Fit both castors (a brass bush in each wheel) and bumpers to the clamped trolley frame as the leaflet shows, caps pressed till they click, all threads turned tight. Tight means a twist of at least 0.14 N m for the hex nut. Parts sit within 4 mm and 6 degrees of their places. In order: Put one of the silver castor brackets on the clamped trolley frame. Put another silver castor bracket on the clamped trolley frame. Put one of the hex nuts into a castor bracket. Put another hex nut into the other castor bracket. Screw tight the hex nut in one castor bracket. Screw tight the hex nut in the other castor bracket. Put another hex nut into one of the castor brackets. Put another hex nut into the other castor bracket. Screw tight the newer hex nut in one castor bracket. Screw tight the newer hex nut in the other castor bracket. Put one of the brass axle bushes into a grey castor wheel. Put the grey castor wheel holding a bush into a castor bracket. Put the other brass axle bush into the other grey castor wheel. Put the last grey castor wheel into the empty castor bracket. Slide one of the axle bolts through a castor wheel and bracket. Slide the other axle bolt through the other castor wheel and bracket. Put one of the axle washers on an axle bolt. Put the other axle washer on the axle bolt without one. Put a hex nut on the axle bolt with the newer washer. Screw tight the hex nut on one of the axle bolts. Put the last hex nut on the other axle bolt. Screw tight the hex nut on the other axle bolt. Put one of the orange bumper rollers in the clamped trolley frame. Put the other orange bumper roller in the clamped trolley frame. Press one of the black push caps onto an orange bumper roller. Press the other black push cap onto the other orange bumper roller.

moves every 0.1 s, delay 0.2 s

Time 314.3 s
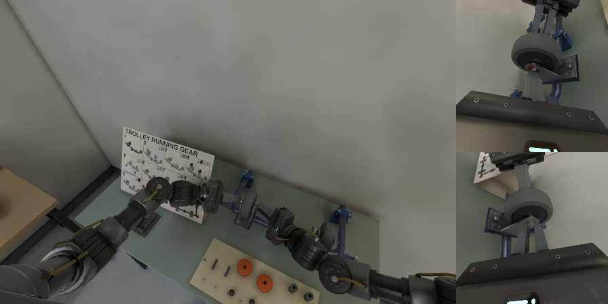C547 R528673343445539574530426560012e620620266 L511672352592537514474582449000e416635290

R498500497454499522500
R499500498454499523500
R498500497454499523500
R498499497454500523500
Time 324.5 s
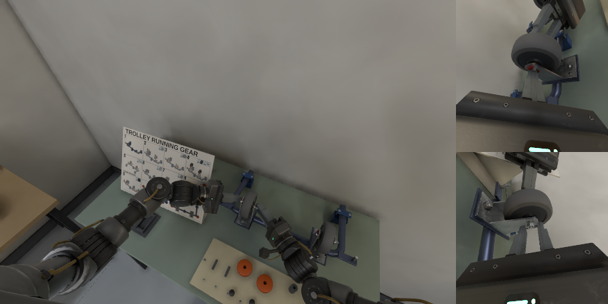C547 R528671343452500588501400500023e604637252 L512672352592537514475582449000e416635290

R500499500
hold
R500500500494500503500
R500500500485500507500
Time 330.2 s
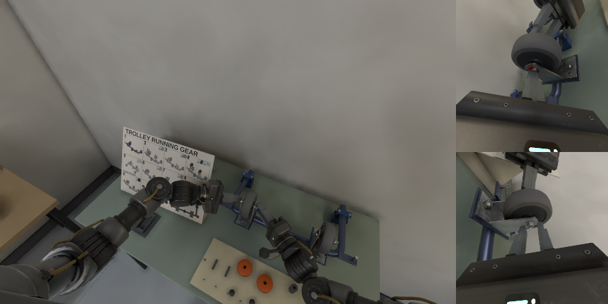C547 R528671343452500588500400500023e604636253 L512672352592537514475582449000e416635290

hold
hold
R500500500493500504500
R499501500483500508500
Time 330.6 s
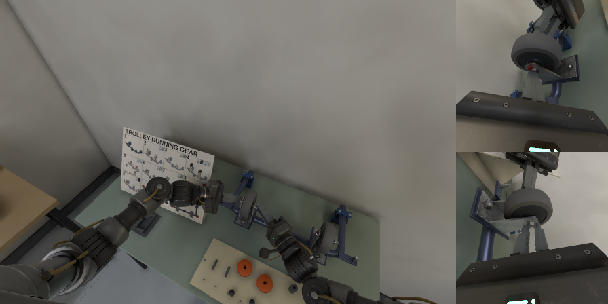C547 R528671343452500588500400500012e604636253 L512672352592537514475582449000e416635290

R499502500471499514500
R499502500462499519500
R499502500457499522500e530475518
R498502499455499523500
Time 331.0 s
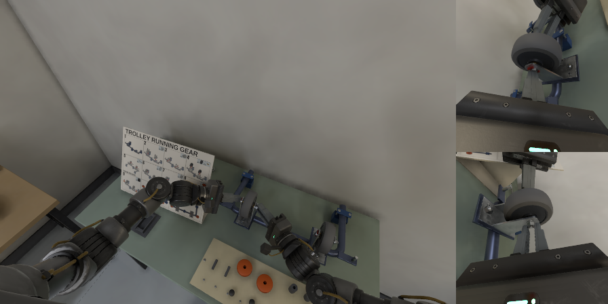C547 R528672343451517585513404526012e611632254 L512672352592537514475582449000e416635290

R498502498454499523500
R498501498453499523500
R498500498453499522500
R498500498454499522500e501475535
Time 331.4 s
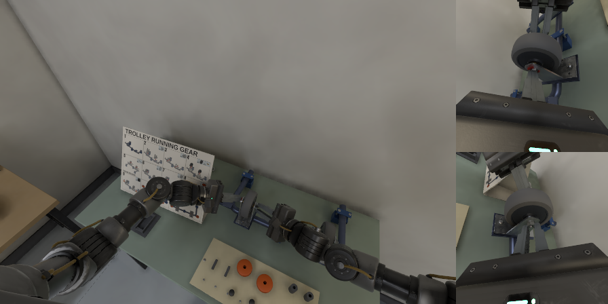C547 R528673342441547565537444574012e620621264 L511672352592537514474582449000e416635290

R498500498454500523500
R498499497453500523500
R498498497453500523500
R498498498454500523500
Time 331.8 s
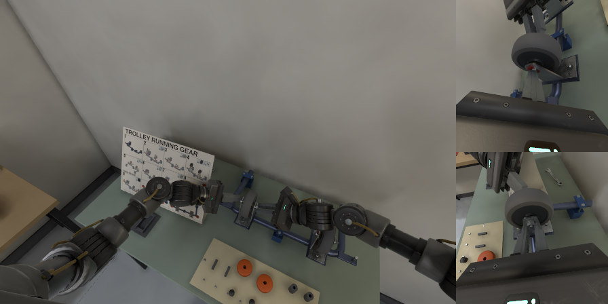C547 R527673341424557532544509589012e619614276 L512672352592537514475582449000e416635290

R498499498454500523500
R497498497454500523500e454490542
R497498498455500522500e445487542
R498497500456500521500e437494534
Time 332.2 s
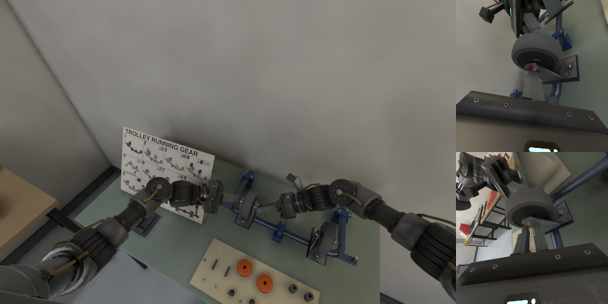C547 R527673340408540500531571563012e605611289 L512672352592537514474582449000e416635290

R499497501462500518500e437507518
R499497501468500515500e442519502
R499498499479500511500
R499499499490500506500
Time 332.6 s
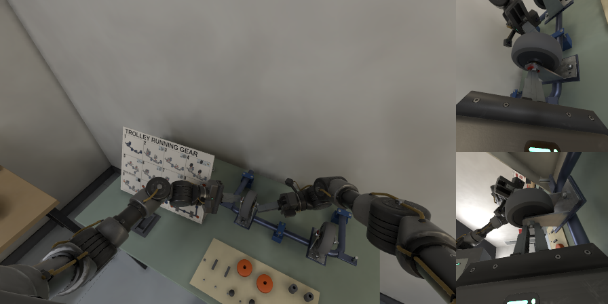C547 R527672340402509485507599514012e583612298 L512672352592537514475582449000e417635290

R499499499497500502511
hold
hold
hold
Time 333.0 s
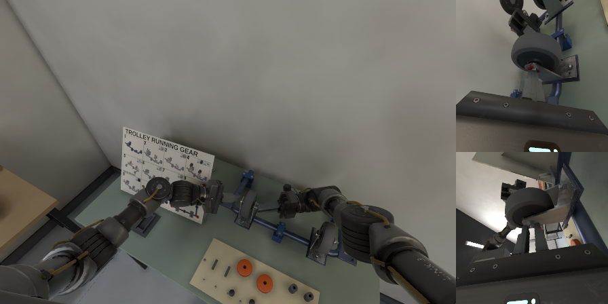C547 R527671340401500485500600499012e577615296 L512672352592537514474582449000e416635290

R501501500506500498500e512496501
R501502501514500494500
R501502501525501488500
R500502500535500483500
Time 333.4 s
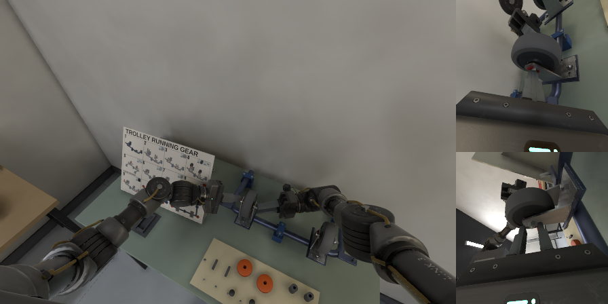C547 R527672340401503485502600504023e582613297 L512673352592537514475582449000e417635290

R502502499542499479500e567490480
R503501500545499477500
R504500501547499477500
R503500502547500477500
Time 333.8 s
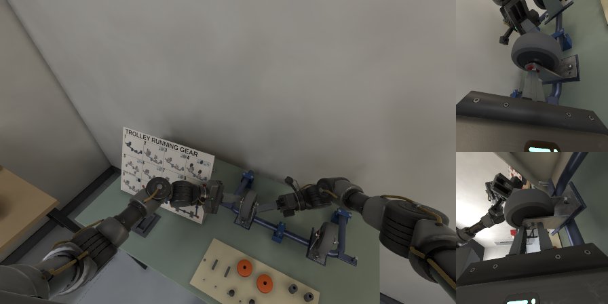C547 R526673340405530493523584548023e606609291 L512672352592537514474582449000e416635290

R502500503546501478500
R502500503545501478500
R502500503546500478500
R502500502546500478500e511512475
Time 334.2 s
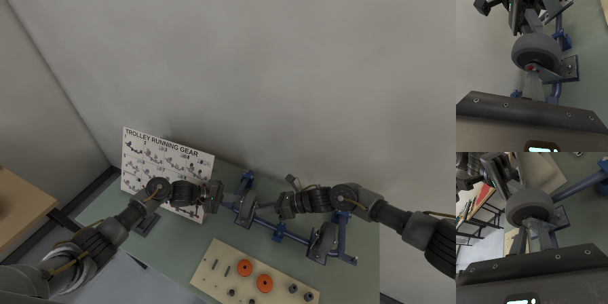C547 R527673341419555521542530586023e620609280 L512672352592537514474582449000e416635290

R501500501546501478500
R502499502545501478500
R502499501545501478500
R502499502546501478500e481533474
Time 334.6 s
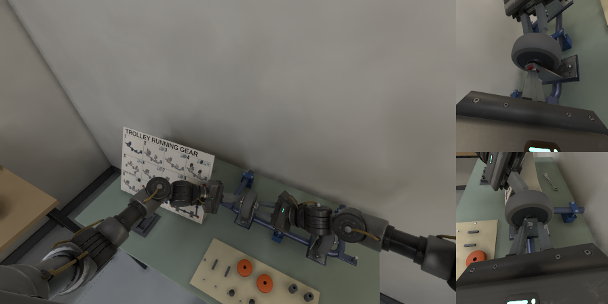C547 R527673342436553555540462583023e622616270 L512672352592537514474582449000e416635290

R501499501547501478500
R501498501547501478500
R501498500544501479500
R501498499536501483500
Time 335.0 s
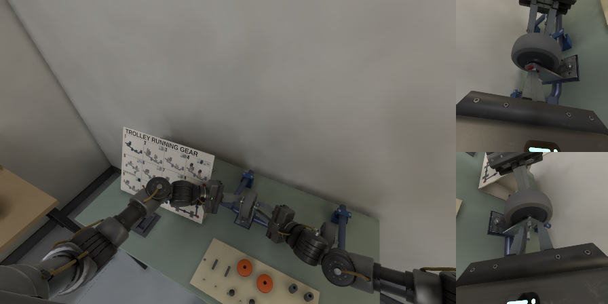C547 R528672343448528581521412544023e614627261 L512672352592537514474582449000e416635290

R500498499526501488500
R500499499513500494500
hold
R501500500501500500500
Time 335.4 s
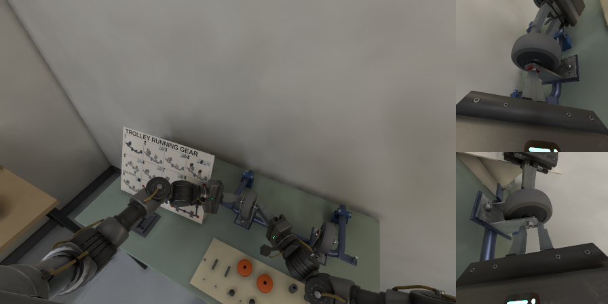C547 R528671343452501588500400502023e605634258 L512672352592537514474582449000e416635290

hold
R500500500
hold
R500500500500500500477
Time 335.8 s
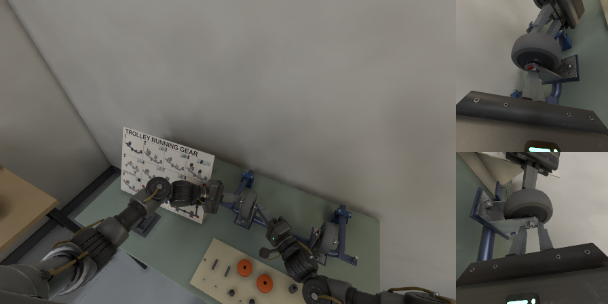C547 R528671343452500588500400500023e605634258 L512672352592537514475582449000e416635290

hold
hold
hold
R500499500499500501500
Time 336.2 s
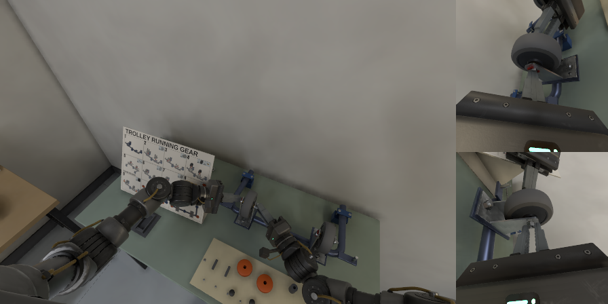C547 R528671343452500588500400500012e605634258 L512672352592537514475582449000e416635290

R500500500491500505500
R499500500481500510500e515489506
R499501500469500516500
R499502500461500520500
R499502500456499522500
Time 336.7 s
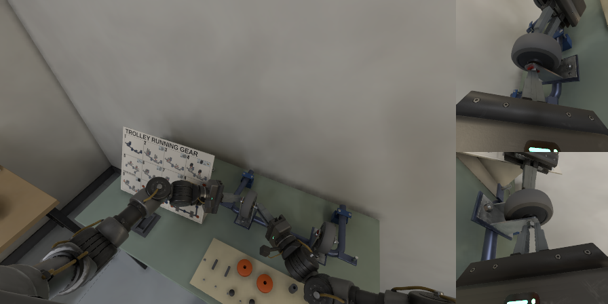C547 R528672343452511587508402516012e610631259 L512672352592537514475582449000e416635290

R498501499455499523500e528467524
R498501499454499523500
R498501498454499523500
R498500498454499523500
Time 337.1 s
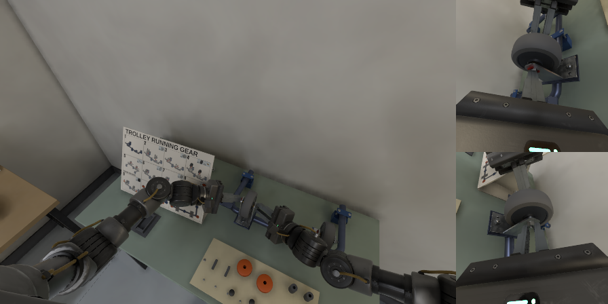C547 R528673343444542571533433566012e620619267 L511672352592537514475582449000e416635290

R498500497453500523500
R498499497453499523500e493482529
R498499497453499523500
R498498498454499523500
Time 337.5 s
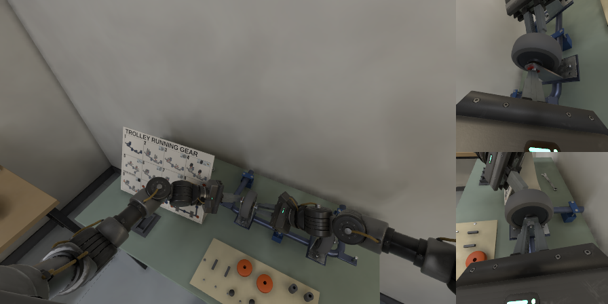C547 R527673342428557539545496589012e621610277 L512672352592537514475582449000e416635290

R498498497454500523500
R498498497454500523500
R498498497453500523500
R497498498453500523500e440499534
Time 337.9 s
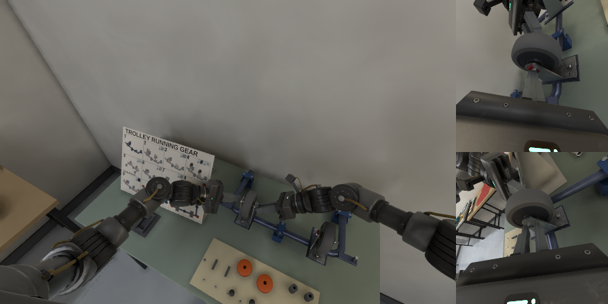C547 R527672340411545505535560572012e611609287 L512672352592537514474582449000e416635290

R498497500455501522500e434504526
R498497500462500518500e436513512
R499497500470500514500e441521500
R499498500483499508500
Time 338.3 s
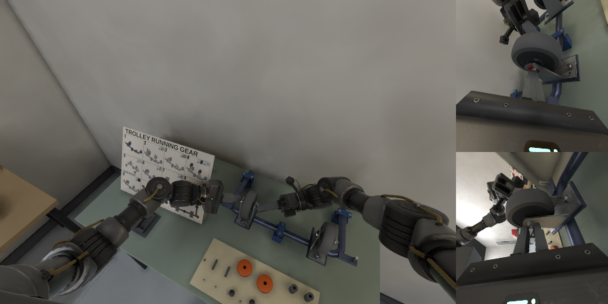C547 R527672340402512487509597521012e587611297 L512672351592537514474582449000e416635290

R499499500493499504511
R499499500
hold
hold
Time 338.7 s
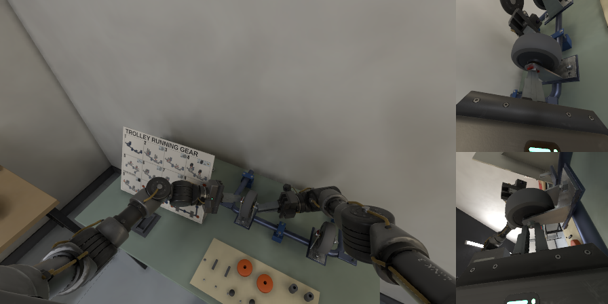C547 R527671340401499484499600500013e576616296 L512672352592537514474582449000e416635290

R501501500501501499500
R501501500508501496500
R501501500518501491500e540482506
R500502500530500485500
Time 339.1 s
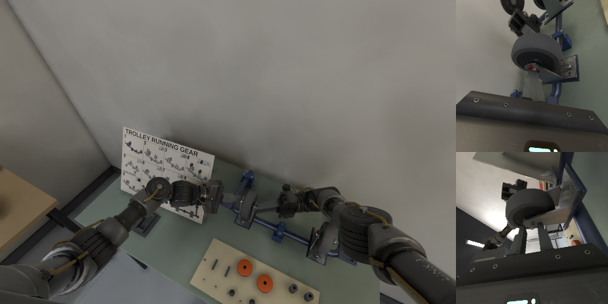C547 R526671340401500485500600501023e579614297 L512672352592537514475582449000e417635290

R501502499538499481500
R502501500544499478500
R503500501546499477500
R503500503547500477500
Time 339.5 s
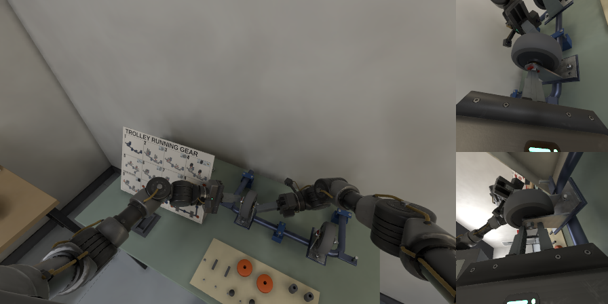C547 R526672340404525490520589540023e602609293 L512672352592537514474582449000e416635290

R502500503546501478500
R502500503546501478500
R502500503546501478500
R502499503546501478500
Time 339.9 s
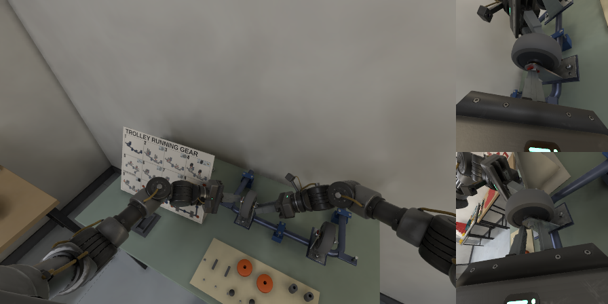C547 R527673341416552516540540583023e619609282 L512672352592537514475582449000e416635290

R502499502546501478500
R502499501545501478500
R502500502546501478500e493527472
R501499502546501478500
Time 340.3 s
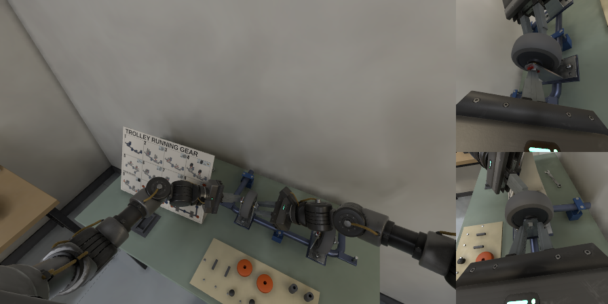C547 R527672342433555550542472586023e622614271 L512672352592537514475582449000e416635290

R501498502546501478500
R502498501546501478500
R502498500546501478500
R501498500541501480500
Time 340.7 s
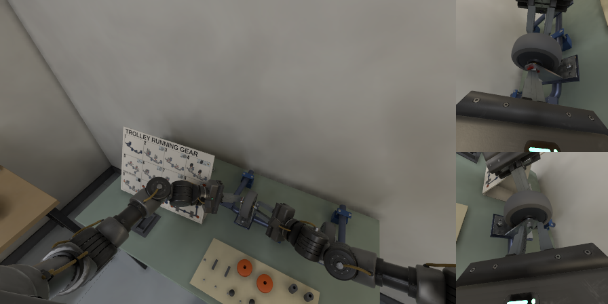C547 R527672343447533578525418552023e615626262 L512672352592537514474582449000e416635290

R500498500533501485500e472519494
R500499500521501491500
R500500499
hold
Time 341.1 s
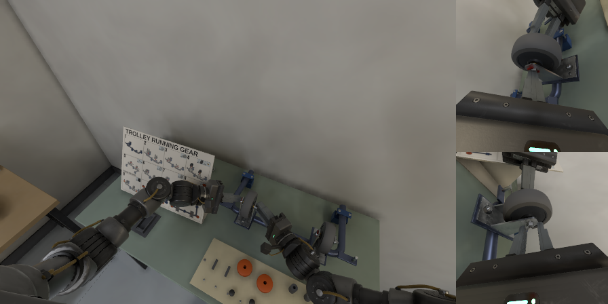C547 R528671343452503587502400504023e605634258 L512672352592537514475582449000e417635290

hold
R500499499500500500477
hold
R500500500
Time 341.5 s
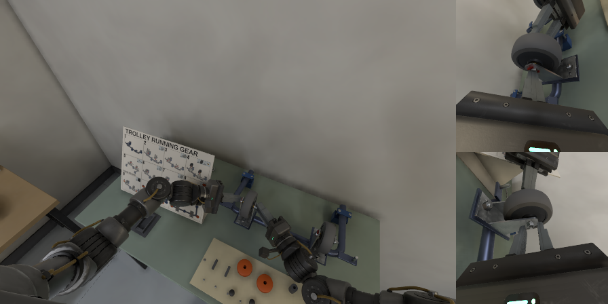C547 R528671343452500588501400500023e605634258 L512672352592537514475582449000e416635290

hold
hold
hold
R500499501497500502500
R500499501490500506500
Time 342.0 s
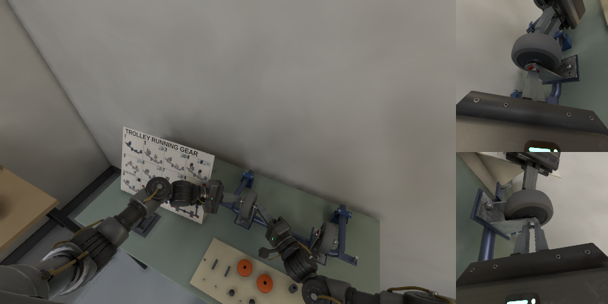C547 R528671343452500588500400501012e605634258 L512672352592537514475582449000e416635290

R500500501480500511500
R500501500469500516500
R500501500462500520500e529476513
R499501499459500521500
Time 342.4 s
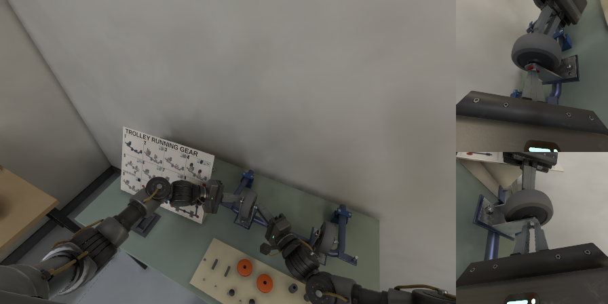C547 R528672343451516586512404525012e611630259 L512672352592537514475582449000e416635290

R499501499459500521500
R499501499458500521500
R498501498458500521500
R498501498458500521500e508472527
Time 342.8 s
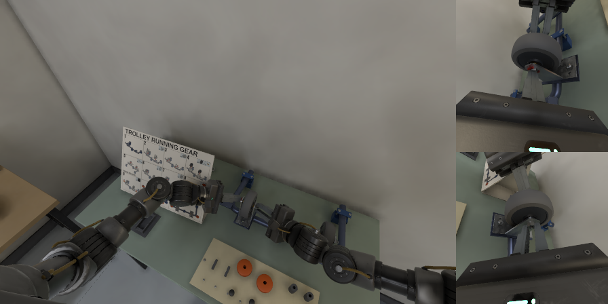C547 R527672343442545568534438570012e620619267 L511672352592537514474582449000e416635290

R498500498458500521500
R498500498457501522500
R498500497457501521500
R498499497457501521500
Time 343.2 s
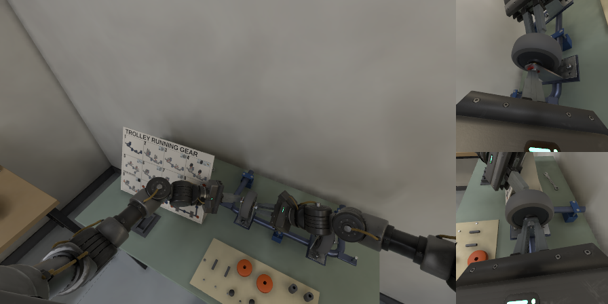C547 R527673342427557538543495590012e622610276 L512673352592537514474582449000e416635290

R498499497460501520500
R498499498466501516500
R498499498476501512500
R498499499486501507500
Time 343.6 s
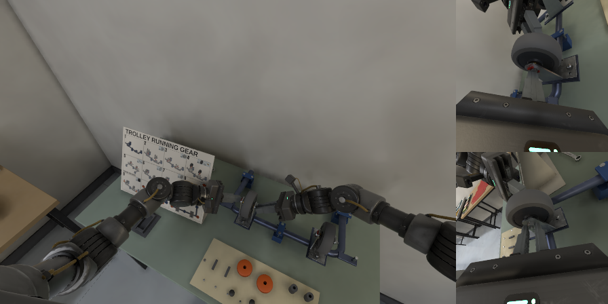C547 R527673341413549510537551578013e615609284 L512673351592537514474582449000e416635290

hold
hold
R499500499500500500511
hold
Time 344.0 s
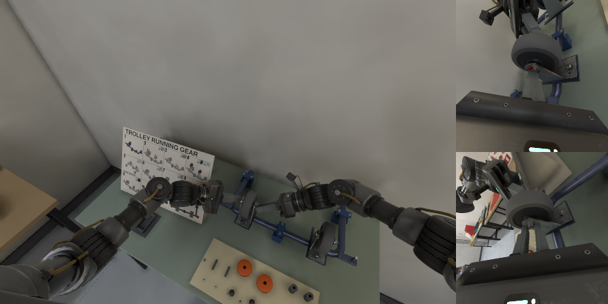C547 R527672341411545505535561571013e612609286 L512673352592537514474582449000e416635290

hold
hold
hold
hold
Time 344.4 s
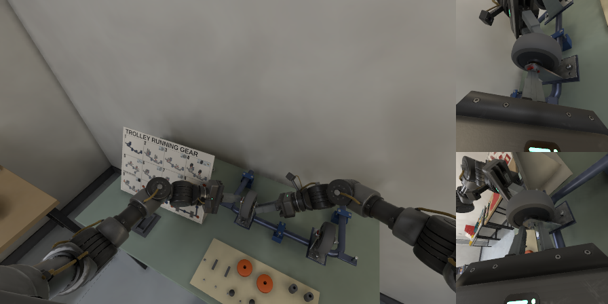C547 R526672341411545505535561571024e613609286 L512673352592537514475582449000e417635290

hold
R503496501
R506491503
R513480505503498496500e515481505
R520470502507495490500
R518471486513490480500
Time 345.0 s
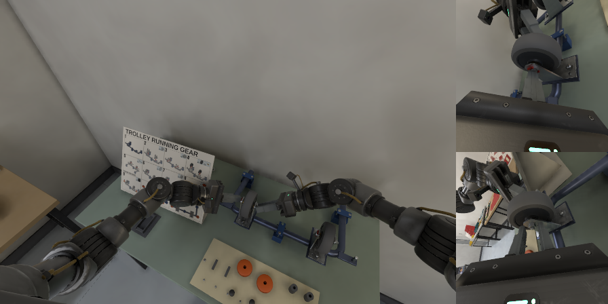C547 R528670342411545505535561571024e615607287 L512673352592537514475582449000e417635290

R511481465518485473540
R503496448519481468540
R500505441518478467540
R498515439515476468540
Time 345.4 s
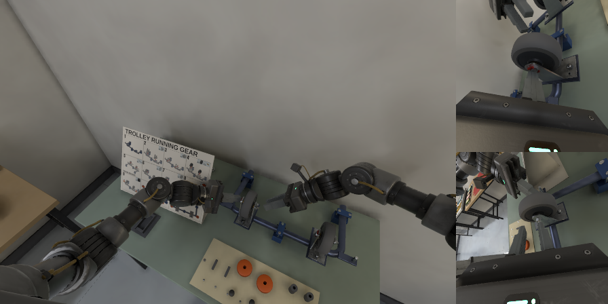C547 R533661334427568504537535586024e625594287 L512672352592537514474582449000e416635290

R497522439512475469531
R497530442509476470500e454501533
R497536445506476471500
R497543451504477473500e430511533
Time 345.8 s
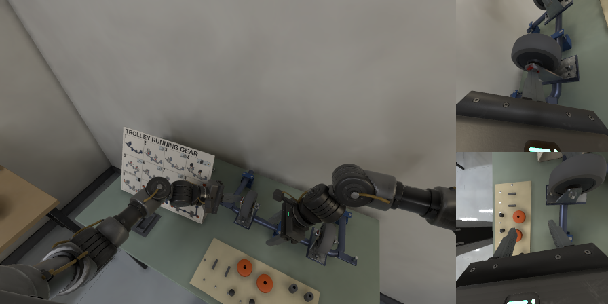C547 R533667311461592502516505599074e616591296 L512672352592537514474582449000e416635290

R498548458502479476500e426515526
R499547470501485482500e441519513
R500540482500491489500
R501526491
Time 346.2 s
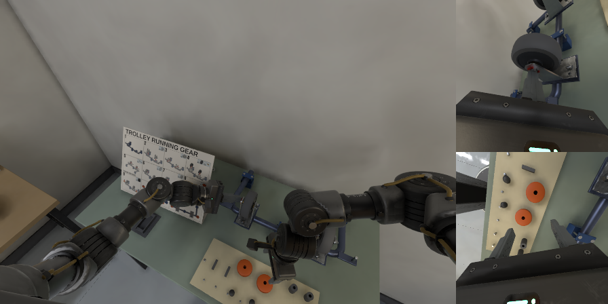C547 R532684293493600501486498599074e591597306 L512672352592537514475582449000e417635290

R501511496
hold
hold
R499505500
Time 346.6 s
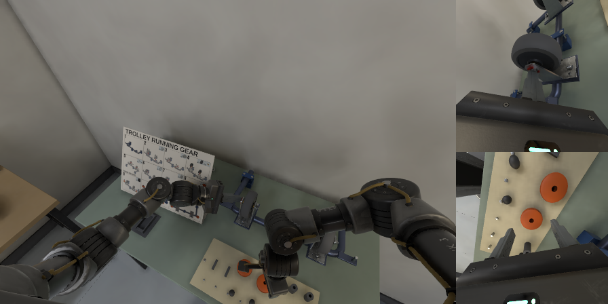C547 R532693289500600501481499598074e587601304 L512672352592537514474582449000e416635290

R499510499499500500500
R499516499
R498518499
R499519500
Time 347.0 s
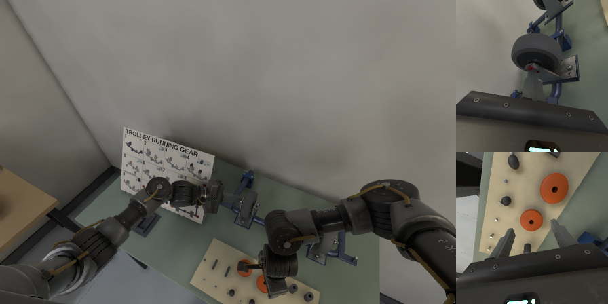C547 R532695289500600500481500598074e587604303 L512672352592537514475582449000e417635290

R500516499
R500512500
R500509499
hold
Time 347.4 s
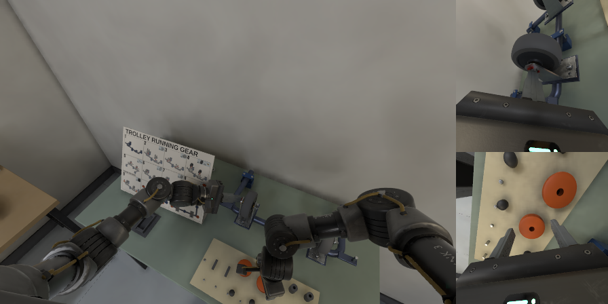C547 R531702289500600500481500598074e586607301 L512672352592537514474582449000e417635290

hold
R500500500
R500500500500500500460
R500500500500500500460
R500500500500500500460
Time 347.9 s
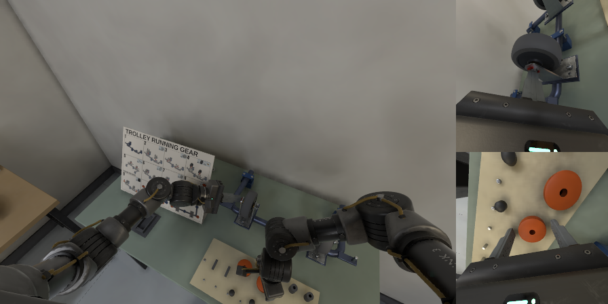C547 R531704289500600500481500598074e586608300 L512672352592537514475582449000e417635290

R501500500500500500460
R501500500500500500460
R501500500500500500490
R500500500500500500490
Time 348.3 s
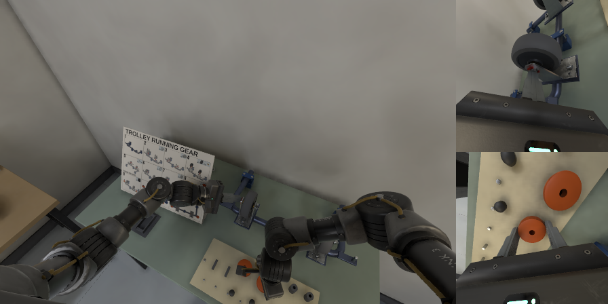C547 R531704289500600499481500598052e586608300 L512672352592537514475582449000e417635290

R500500500500500500490
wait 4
R500494500 L496497498
R502485500 L490494495502501501500
R507466501 L480486489510505507500
R514450502e513465518 L475480482520510513500
